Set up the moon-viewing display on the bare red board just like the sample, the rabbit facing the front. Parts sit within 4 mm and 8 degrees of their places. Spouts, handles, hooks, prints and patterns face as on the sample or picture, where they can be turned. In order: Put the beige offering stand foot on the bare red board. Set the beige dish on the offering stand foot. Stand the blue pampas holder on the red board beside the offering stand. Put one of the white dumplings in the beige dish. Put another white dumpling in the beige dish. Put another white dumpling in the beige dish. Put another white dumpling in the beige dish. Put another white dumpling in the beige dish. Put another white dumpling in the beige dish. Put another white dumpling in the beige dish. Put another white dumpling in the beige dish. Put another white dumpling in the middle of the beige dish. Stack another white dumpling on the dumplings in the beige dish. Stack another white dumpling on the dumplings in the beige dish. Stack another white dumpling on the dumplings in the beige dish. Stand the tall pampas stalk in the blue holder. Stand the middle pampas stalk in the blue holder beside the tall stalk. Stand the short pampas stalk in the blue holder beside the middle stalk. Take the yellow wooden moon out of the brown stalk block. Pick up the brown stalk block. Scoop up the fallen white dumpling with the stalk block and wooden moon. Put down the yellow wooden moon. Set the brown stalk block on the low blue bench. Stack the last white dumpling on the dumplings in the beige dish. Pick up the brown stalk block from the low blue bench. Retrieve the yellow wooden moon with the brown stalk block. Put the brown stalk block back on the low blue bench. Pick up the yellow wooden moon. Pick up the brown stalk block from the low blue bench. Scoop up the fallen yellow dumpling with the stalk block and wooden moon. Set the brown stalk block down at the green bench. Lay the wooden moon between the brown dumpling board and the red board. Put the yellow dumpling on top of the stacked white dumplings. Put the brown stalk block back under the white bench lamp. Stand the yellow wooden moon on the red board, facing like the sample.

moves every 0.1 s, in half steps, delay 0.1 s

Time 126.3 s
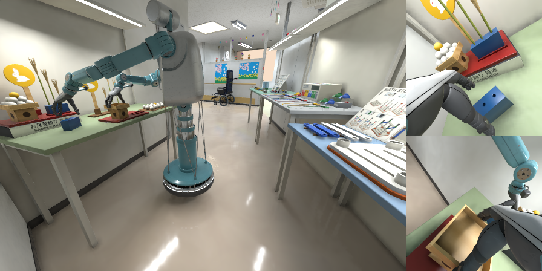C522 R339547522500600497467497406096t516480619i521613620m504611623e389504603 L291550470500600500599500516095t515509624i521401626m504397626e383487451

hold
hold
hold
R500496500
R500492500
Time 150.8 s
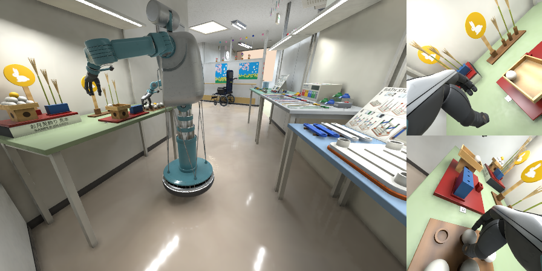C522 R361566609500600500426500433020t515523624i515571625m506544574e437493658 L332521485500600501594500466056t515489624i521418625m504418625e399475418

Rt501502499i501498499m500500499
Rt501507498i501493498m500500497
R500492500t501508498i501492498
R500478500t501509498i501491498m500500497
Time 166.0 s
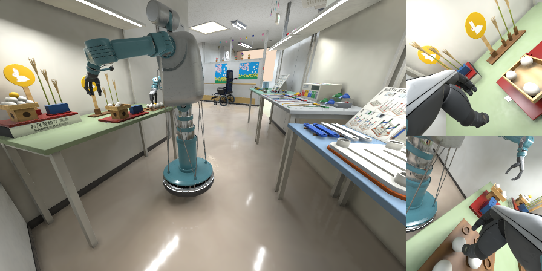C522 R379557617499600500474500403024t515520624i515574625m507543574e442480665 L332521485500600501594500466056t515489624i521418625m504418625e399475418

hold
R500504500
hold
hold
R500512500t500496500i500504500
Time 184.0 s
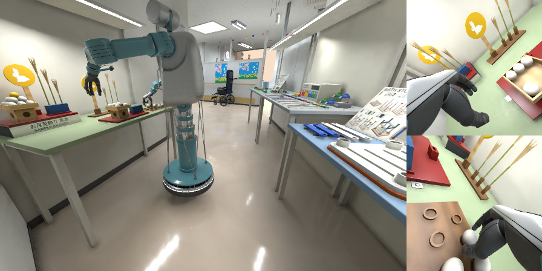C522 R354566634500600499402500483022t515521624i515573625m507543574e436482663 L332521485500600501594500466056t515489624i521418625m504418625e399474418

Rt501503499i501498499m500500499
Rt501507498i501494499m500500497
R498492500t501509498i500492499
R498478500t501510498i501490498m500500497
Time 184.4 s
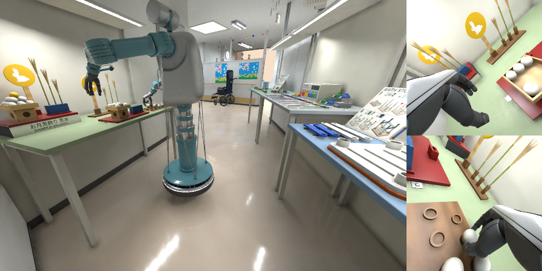C522 R354566634500600499402500483019t515524624i516571625m507543573e436482663 L332521485500600501594500466056t515489624i521418625m504418625e399474418

R498462491502500498500t501510498i501489498m500500497
R498452477501498496500m500500497
R498450451501498494500i501490498m500500497
R495456422502496492500t501511498m500500497e477508493
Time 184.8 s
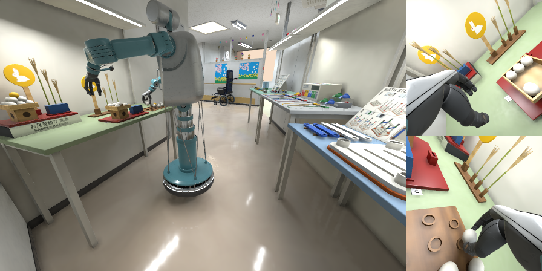C522 R354559632501600500402501482018t515524624i516570625m507543569e436479664 L332521485500600501594500466056t515489624i521418625m504418625e399474418

R493464403502496490500
R490466396502496488500m500500497
R491466394504496489500
R493466393502496490500
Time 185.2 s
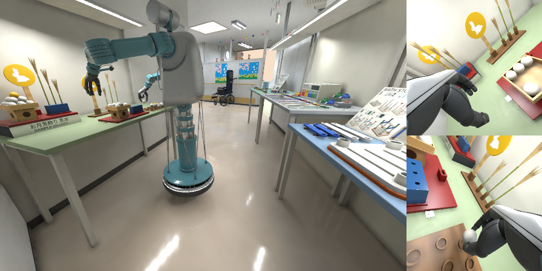C522 R353551614508600502402508480018t515524624i515570625m507543566e429484661 L332521484500600501594500466056t515489624i521418625m504418625e399474418

R493466393502494490500m500501498
R493466394502494488500
R493466394504496489500
R493466394504496489500e419522427
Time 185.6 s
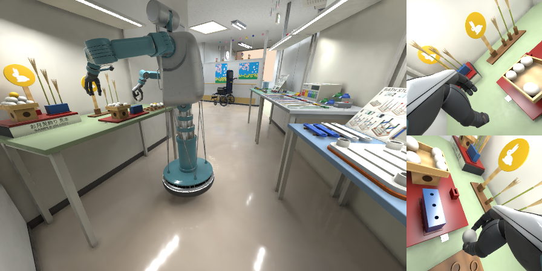C522 R352543591515599504404516476018t515524624i515570625m507544563e415494650 L332521485500600501594500466056t515489624i521418625m504418625e399474418

R493466394502496488500e420512421
R493466394502496488500
R493470394502496490500
R491474392502494490500
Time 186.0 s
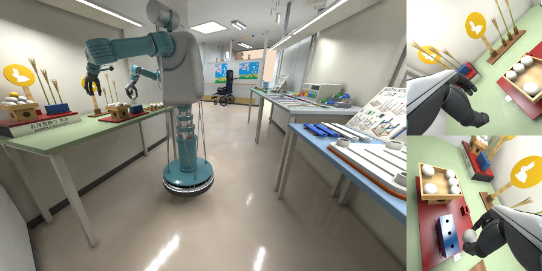C522 R351536569523597507407525474018t515524624i515570625m507544563e399497634 L332521485500600501594500466056t515489624i521418625m504418625e399474418

R491482390502496488500
R491490390502496488500
R493500391502496490500e459486398
R493510391502494490500e462472403
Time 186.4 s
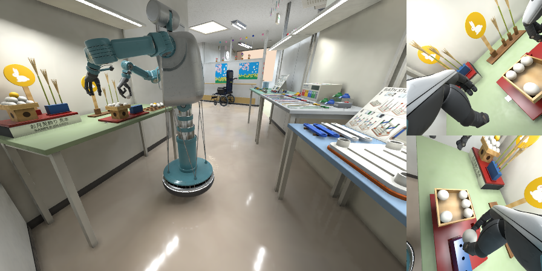C522 R349532546531594510410533472018t515524624i515570625m507544563e387497612 L332521485500600501594500466056t515489624i521418625m504418625e399474418

R492520398502496490500e472474407
R493526411502496492500e487484412
R497532436501498496500
R498534467
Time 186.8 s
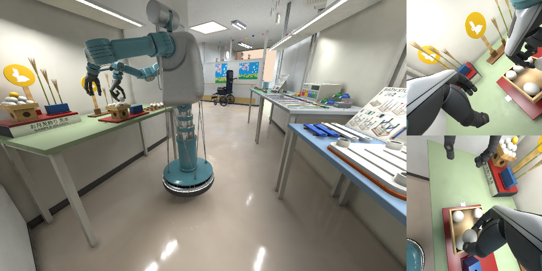C522 R348535524538591514414540470018t515524624i515570625m507544563e381492591 L332521484500600501594500466056t515489624i521418625m504418625e399474418

R498528491500500500500
R498512500
hold
hold
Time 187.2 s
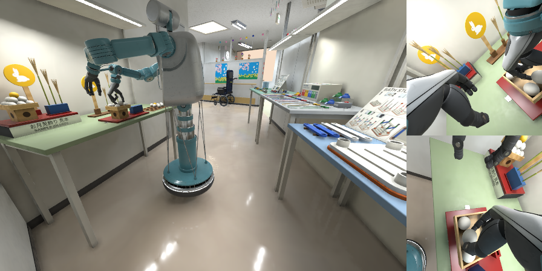C522 R348541520539591514414541470018t515524624i515570625m507544563e382493586 L332521485500600501594500466056t515489624i521418625m504418625e399474418

R500500500
R502506500
R504516503
R503524505
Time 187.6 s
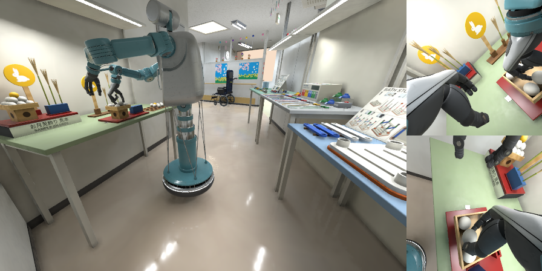C522 R348541520538591514414541470018t515524624i515570625m507544563e382494587 L332521485500600501594500466056t515489624i521418625m504418625e399474418

R502524502
R500518500
hold
hold
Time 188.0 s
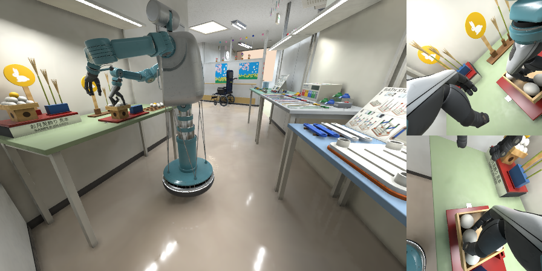C522 R348546521539591514414541470018t515524624i515570625m507544563e383496587 L332521485500600501594500466056t515489624i521418625m504418625e399474418

hold
Rt500505499i500495499
Rt500499500i500499500
Ri500501500
Rt500499500i500502500
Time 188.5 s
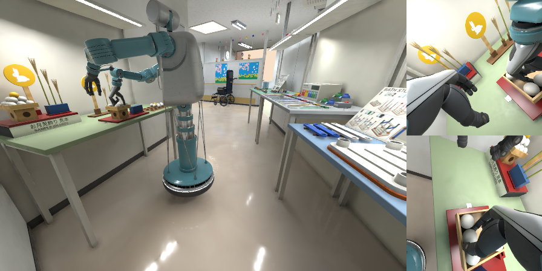C522 R348546521538591514414541470020t515523624i515571625m507544563e383496587 L332521485500600501594500466056t515489624i521418625m504418625e399474418

Rt500498500i500502500
Ri500502500
hold
Rt500498500m500499505
R498494500m500499506
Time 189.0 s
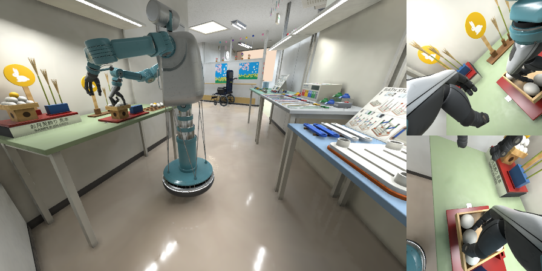C522 R348546521538591514414541470023t515521624i515574626m507544563e383496587 L332521485500600501594500466056t515489624i521418625m504418625e399474418

R494482499m500501507
R495468503m500500506
R501460515500500502500m499500505
R509466538499502504500
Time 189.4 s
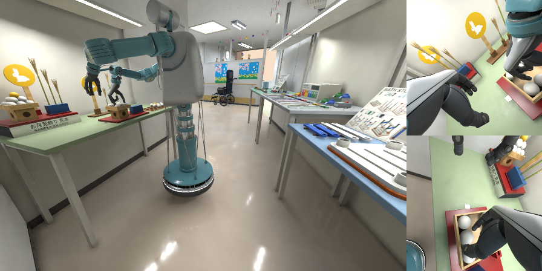C522 R348541521538591514414541469024t515520624i515574626m507544571e382494587 L332521484500600501594500466056t515489624i521418625m504418625e399474418

R515478568499502506500m500500502
R520490592498504508500
R522492602496504507500e523510609
R522492604496504507500e529504610
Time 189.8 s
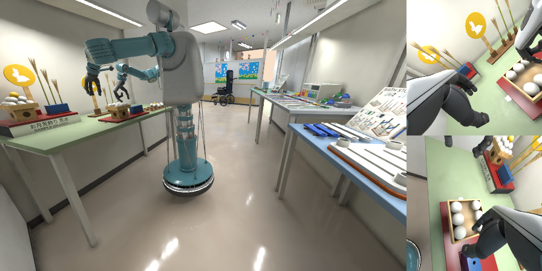C522 R351537536533594512411535471024t515520624i515574626m506543574e384496601 L332521485500600501594500466056t515489624i521418625m504418625e400474418

R522492604498504508500e538500608
R524494605498504508500e547496603
R524492605498504508500e553490602
R524492605498504508500 L500500500
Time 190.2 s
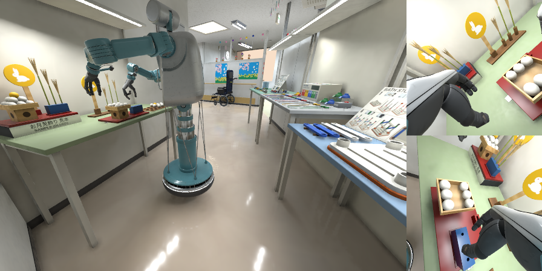C522 R355535558527596509408529473024t515520624i515574626m506543574e392496625 L332521485500600501594500466056t515489624i521418625m504418625e399474418

R522492604498504510500
R524494605498504510500
R524494605498504508500
R526496605498504508500
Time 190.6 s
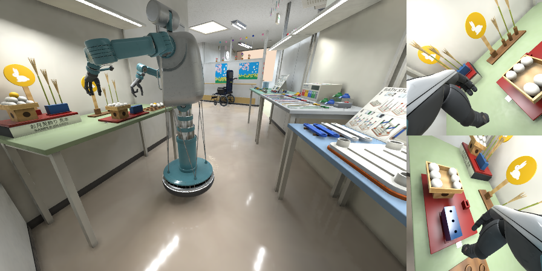C522 R360534581520598506406521475024t515520624i515574626m506543574e406492645 L332521485500600501594500466056t515489624i521418625m504418625e399475418

R528502606498504510500
R532512602498504510500
R535522599498504510500
R540532594498504510500
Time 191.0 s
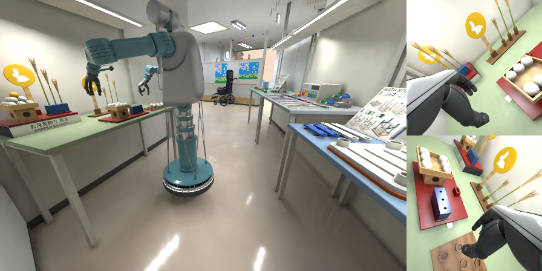C522 R366535602513599504404514477024t515520624i515574626m506543574e426479662 L332521485500600501594500466056t515489624i521418625m504418625e399475418

R546544587496504509500
R549554579496504509500
R551560573498504512500
R548562567498504510500
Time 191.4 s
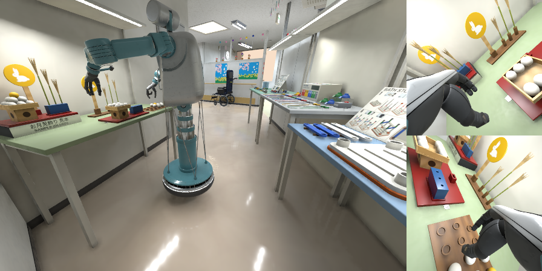C522 R375545620506600502402506480024t515520624i515574626m506543574e442462668 L332521485500600501594500466056t515489624i521418625m504418625e399475418

R545564558496504507500
R536556544497502505500
R520544522499500504500
R507528507
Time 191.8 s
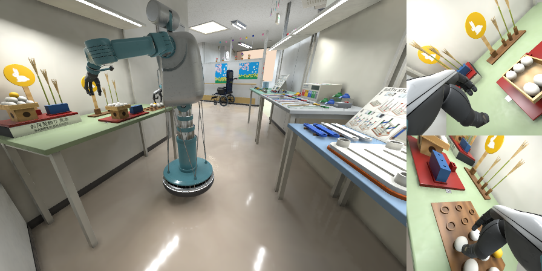C522 R384557631501600499402501482024t515520624i515574626m506543574e446456668 L332521485500600501594500466056t515489624i521418625m504418625e399475418

hold
hold
hold
R498512500t500497500i500503500
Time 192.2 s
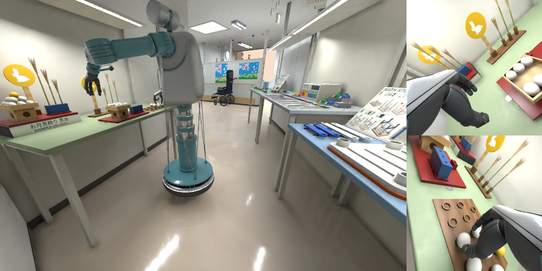C522 R384560632500600500402500482024t515520624i515574626m506543574e446459668 L332521484500600501594500466056t515489624i521418625m504418625e399474418

R498524500
R500530498t500497500
R500528498
R500518500
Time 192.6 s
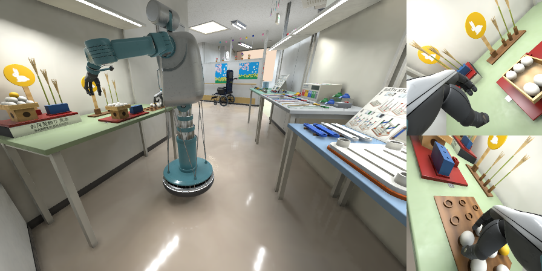C522 R384565632500600500402500482029t515517624i515577626m506544574e445462668 L332521485500600501594500466056t515489624i521418625m504418625e399475418

hold
R500500500
hold
Rt500504500i500497500
Rt500509500i500491500
Rt500512500i500488500
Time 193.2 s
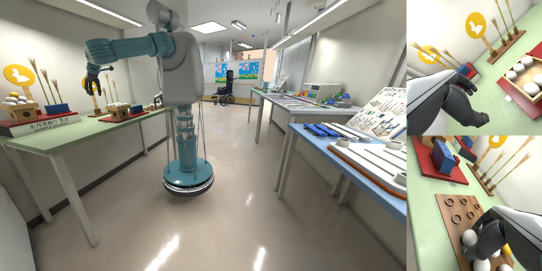C522 R384566632500600500402500482028t515517624i515577626m506544574e444464668 L332521485500600501594500466056t515489624i521418625m504418625e399475418

Rt500504499i500496499
Rt501507498i501495498m500500497
Rt501510497i501492497
R500498500t501509498m500500497
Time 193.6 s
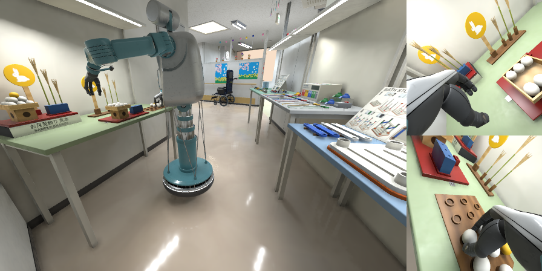C522 R384566632500600500402500482019t515523624i515570625m507544573e444464668 L332521485500600501594500466056t515489624i521418625m504418625e399475418

R500486500i501491498m500500497
R498472498m500500497
R494458489500498502500t500509499m500500497
R487452471498492502500m500500497
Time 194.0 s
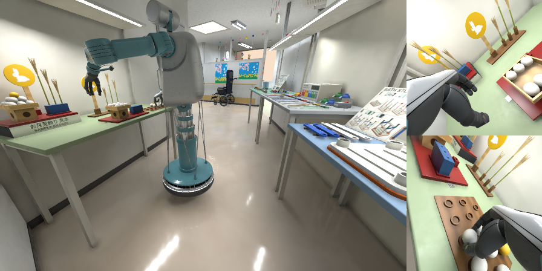C522 R384563631500600500402500482018t515524624i515570625m507544569e445462668 L332521485500600501594500466056t515489624i521418625m504418625e399475418

R478458445495486503500
R469470418495480507500t501509498m500500497
R462476405492476509500
R460476402492474509500
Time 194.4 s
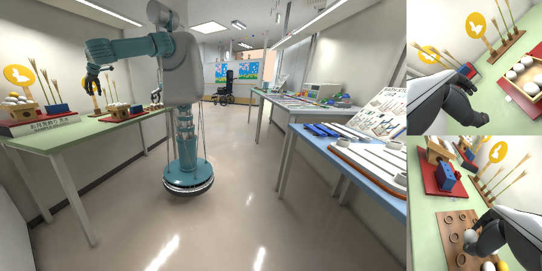C522 R380555620497600497404497473018t515524624i515570625m507544566e444461668 L332521484500600501594500466056t515489624i521418625m504418625e399474418

R460474404492474509500m500501498
R460474402492474509500e458552485
R458476402492474509500
R458476402494476509500
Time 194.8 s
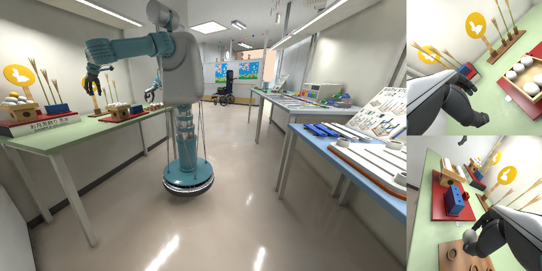C522 R371549599493599491411489456018t515524624i515570625m507545563e438473666 L332521485500600501594500466056t515489624i521418625m504418625e399474418

R462476405494476509500
R460474404492476509500
R460476404492474509500
R460476402492474509500
